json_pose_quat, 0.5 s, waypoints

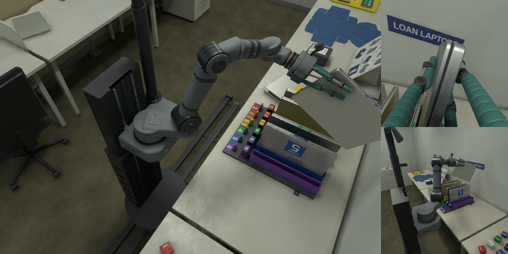R 679 348 521, 98 0 -20, 18 -50 85, 31. Base. Camera 589 -506 1192, -33 51 -79, 84 54 0
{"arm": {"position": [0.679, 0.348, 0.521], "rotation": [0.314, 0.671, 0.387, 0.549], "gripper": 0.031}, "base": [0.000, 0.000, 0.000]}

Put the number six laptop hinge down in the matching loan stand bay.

{"arm": {"position": [0.678, 0.349, 0.525], "rotation": [0.317, 0.670, 0.384, 0.551], "gripper": 0.000}, "base": [0.000, -0.083, -0.001]}
